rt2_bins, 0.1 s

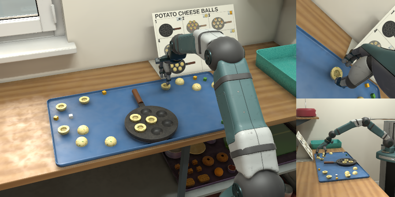R 594 -465 62, -1 0 -100, 74 -67 -1, 44, tips 15 17 124, 24 77 125, 7 76 125. Base. Camera -2 562 775, 46 -68 -57, -83 -56 1

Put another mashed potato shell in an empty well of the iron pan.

0 128 128 128 128 128 128 138 128 128 128 128 128 128 128 128 128 128 128 128
